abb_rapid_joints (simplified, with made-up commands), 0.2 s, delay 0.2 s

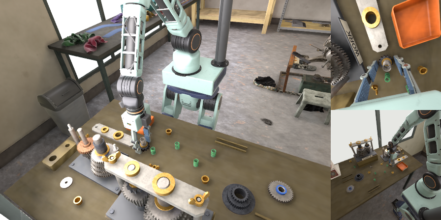R joints 11 32 13 118 -14 31 -78, 453 2 24, 0 0 -100, -100 -1 0, 57. Torso joints 405. Base. Camera 855 392 649, -64 -42 -64, -50 87 -7
MoveAbsJ [11.0,32.2,13.5,118.3,-14.1,30.9,-78.1], v10, fine, tool0;
g_MoveTo 57.5;
Set_torso [404.7];
Set_base [0.0,0.0,0.0];

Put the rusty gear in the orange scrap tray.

MoveAbsJ [12.4,28.3,15.1,118.0,-12.5,35.0,-79.4], v150, fine, tool0;
Set_base [0.0,0.1,0.0];
